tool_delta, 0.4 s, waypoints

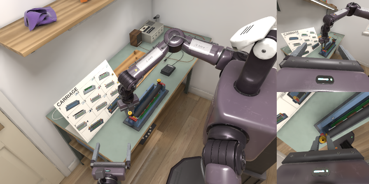R -99 918 661, 0 100 0, 90 0 43, 24. L -134 698 345, 4 10 99, 100 -1 -4, 110. Base. Camera 1032, -4 75 67, 100 5 0

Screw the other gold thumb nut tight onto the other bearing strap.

R500501510500500500476 L500500500500500500500 B500500500
